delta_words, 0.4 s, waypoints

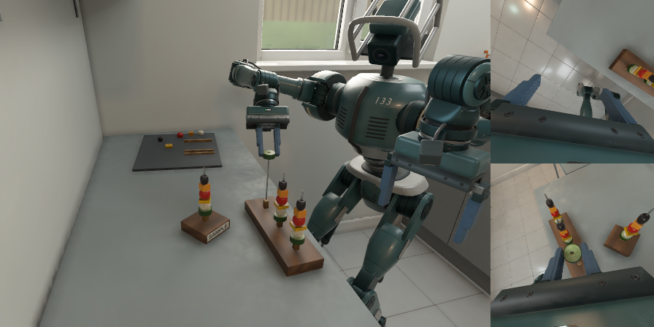R 70 311 745, 5 71 -71, -100 0 -7, 31. L 285 276 417, 0 100 0, -59 0 80, 110. Base. Camera 508, 1 42 91, 100 -3 0

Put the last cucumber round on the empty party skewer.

R down 59 tipaway 0 close 2 L right 0
